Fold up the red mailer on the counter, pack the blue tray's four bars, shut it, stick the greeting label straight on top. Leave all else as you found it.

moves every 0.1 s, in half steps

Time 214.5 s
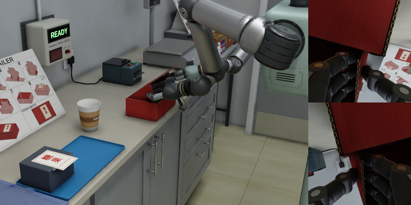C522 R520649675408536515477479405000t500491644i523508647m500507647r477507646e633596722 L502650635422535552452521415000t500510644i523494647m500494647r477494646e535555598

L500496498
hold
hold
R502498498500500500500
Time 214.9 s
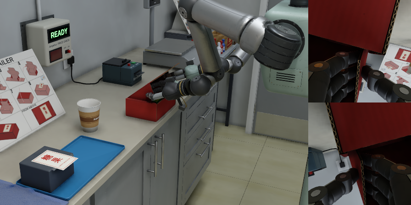C522 R520649676408536515476479405000t500491644i523508647m500507647r477507646e633596722 L502649636422535552452520415000t500510644i523494646m500494647r477493646e535555598

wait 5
Rt500509496i500494498m500493497r500494497
hold
hold
Rt500506498i500497499m500496499r500496499 Lt500493497i500504498m500504498r500502499
Rt500501500i500499500m500499500r500499500 Lt500498500i500501500m500501500r500501500
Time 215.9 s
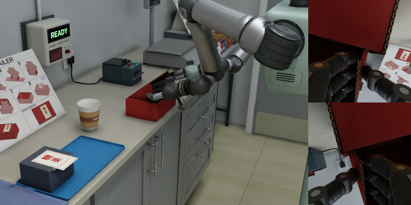C522 R521649676408536515476479405000t500491644i523507647m500507647r477507646e634596722 L502649635422535552452520415000t500510644i523494646m500494647r477493646e535555597

Rt500499500i500501500m500501500r500501500 Lt500501500i500499500m500499500r500499500
hold
R500498498t500499499i500501499m500501499r500501499 Lt500500499i500499500m500499500r500499500
Ri500502500m500501500 Lt500500499i500498500m500498500r500498500
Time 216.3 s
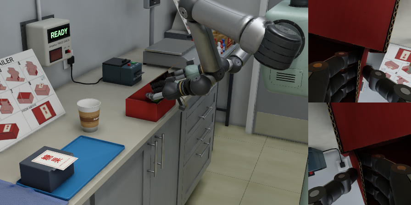C522 R521649676408536515476479405002t500489645i523508647m500508647r477509647e634596722 L502649636422535552452520415002t500512645i523493647m500493647r477492646e535555598

Rt500497500i500504500m500504500r500504500 Lt500503499i500496500m500496500r500496500
Rt500492500i500509500m500508500r500507500 Lt500507500i500492500m500492500r500493500
Rt500487500i500511500m500511500r500510500 Lt500507500
Rt500483499i500512500m500512500r500511500 Lt500506500r500495500
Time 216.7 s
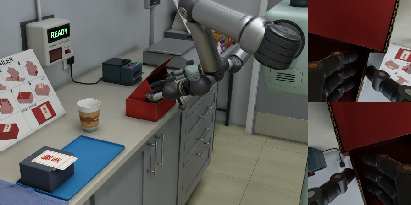C522 R521649676408536515476479405016t500482645i523515646m500515647r477516646e634596722 L502649636422535553452520415014t500518645i523486647m500486647r477487646e535555598

Rt500486500i500512500m500512500r500512500 Lt500504500
Rt500489500i500512500m500512500r500512500
Rt500491500i500512500m500512500r500512500
Rt500490500i500512500m500512500r500512500 Lt500498500
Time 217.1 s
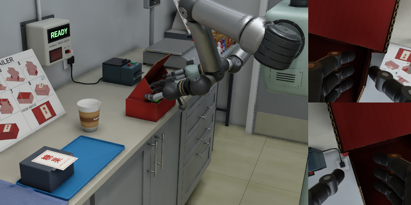C522 R520649676408536515476479405042t500469644i523528647m500528647r477528646e634596722 L502649636422535553452520415020t500522645i523484647m500484647r477484646e535555598

Rt500489500i500512500m500512500r500512500 Lt500497500
Rt500488500i500512500m500512500r500512500
Rt500488500i500511500m500511500r500511500
Rt500487500i500511500m500511500r500511500 Lt500498500
